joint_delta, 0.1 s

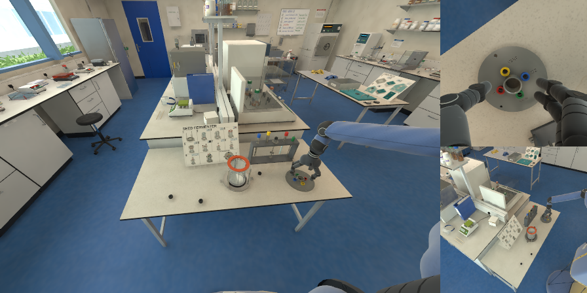R joints 89 68 -113 90 -66 -1 58, 692 -628 863, 0 0 -100, 58 82 0, 88, tips 0 -56 176, 15 54 178, -15 54 178. Torso joints 813. Base. Camera 140 -20 1638, 76 -9 -65, -12 -99 -1

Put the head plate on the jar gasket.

R480493499490518495495501t500500500i500501500m500500500 B500500500
